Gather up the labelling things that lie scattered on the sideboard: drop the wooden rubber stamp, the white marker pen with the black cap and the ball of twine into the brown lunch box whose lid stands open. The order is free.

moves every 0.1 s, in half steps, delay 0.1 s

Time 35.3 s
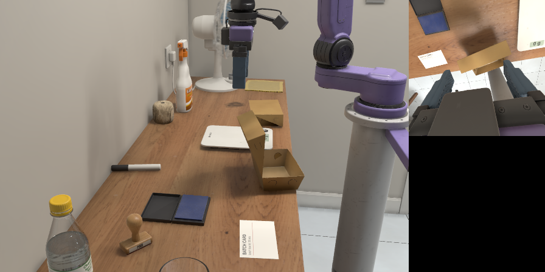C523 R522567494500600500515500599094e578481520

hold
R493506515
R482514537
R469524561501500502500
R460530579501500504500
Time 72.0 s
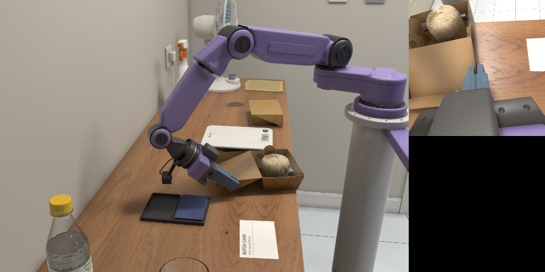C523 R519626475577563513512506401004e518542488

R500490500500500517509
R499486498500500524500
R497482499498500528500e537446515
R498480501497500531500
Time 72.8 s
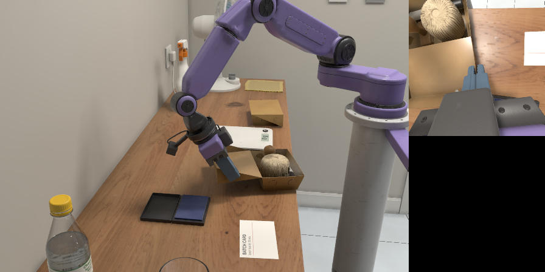C523 R519620475549587510510506401004e531522493

R506480501497500531500
R507480500497500531500
R507482500498500533500
R508484502498500533500
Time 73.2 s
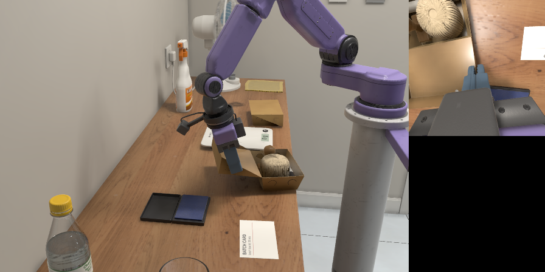C523 R520615475526596508508506401004e542510496

R510484500498500533500
R511484502497500531500
R511484502497500531500
R511484502498500533500
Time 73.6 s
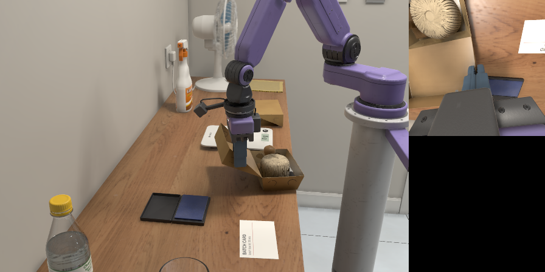C523 R522612475501600507506507400004e553502498

R513486501498500533500
R516486501497500531500
R517488503497500531500
R516490501497500531500e555498506
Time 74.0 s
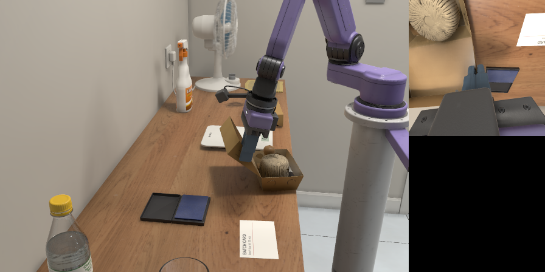C523 R525608476476597505505506400004e564497500

R516492501497502531500e545498498
R516492501498502528500e532496490
R516494501498500528500e526498485
R516494501497500531500e522502475
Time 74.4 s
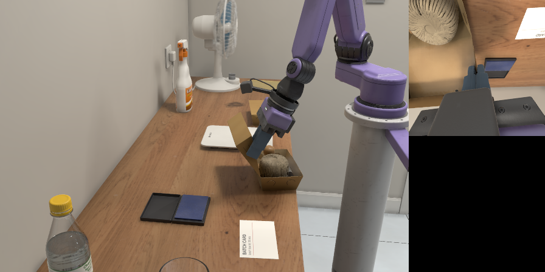C523 R529606476455589503504505400005e575496500

R517494500497500531500e515504465
R516496499498500528500e508506458
R512496499496500522500e505508462
R507496500497502514500e503506473
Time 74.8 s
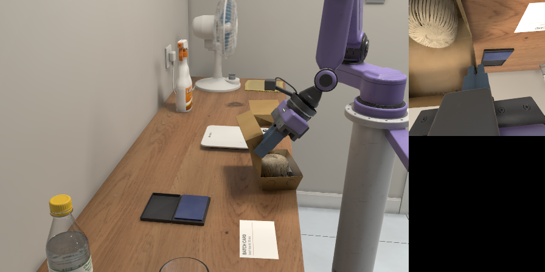C523 R532605476436576501503504400004e578497493

R503498501500502507500e501504484
R500500500499500503500
hold
hold
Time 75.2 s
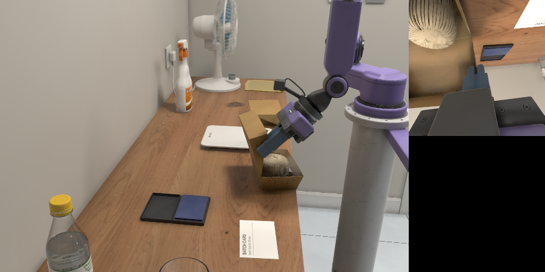C523 R533605476430572501503503400004e579498490

R500500500500500500523
hold
hold
hold
hold
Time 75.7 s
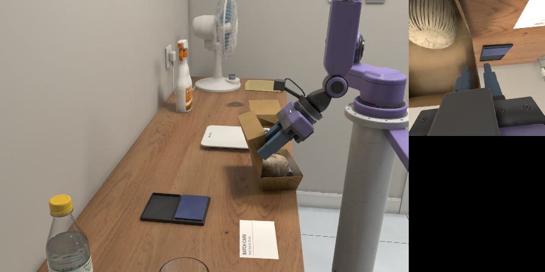C523 R533605476430572500503503400027e579498490

hold
R523502501501500487500
R546504502503500476500e506474508
R552498488504500471500
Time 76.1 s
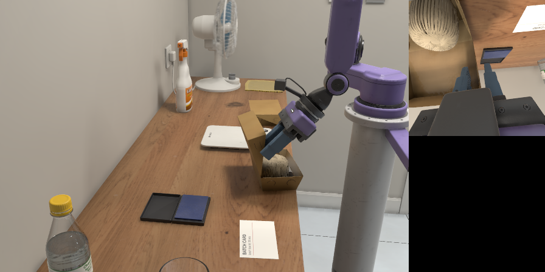C523 R537605476435576501503503400027e579497491

R548488471503500469540
R540478455501500470540
R530472445502502472540
R524474447503502473540
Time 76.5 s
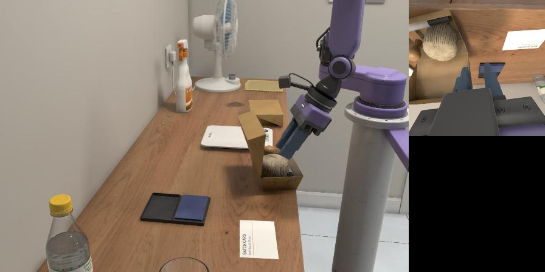C523 R546602469453588502504504400027e580490494

R520478455502500479540
R512486475501498487540
R504496492499500496526
R500500500500500500500
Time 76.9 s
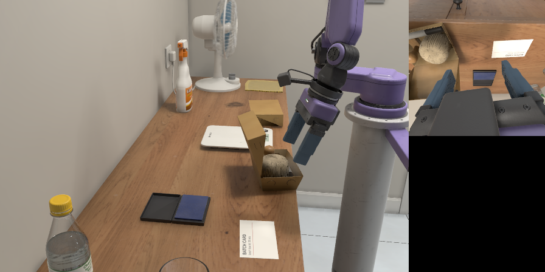C523 R550597461465594503505505400094e577487494

hold
hold
hold
hold
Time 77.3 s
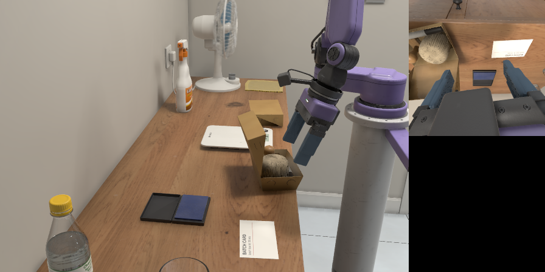C523 R550597461465594503504505400093e577487494

hold
hold
hold
hold
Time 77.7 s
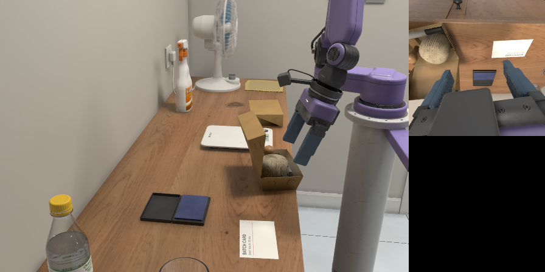C523 R550598461465594503504505400093e577487494

done
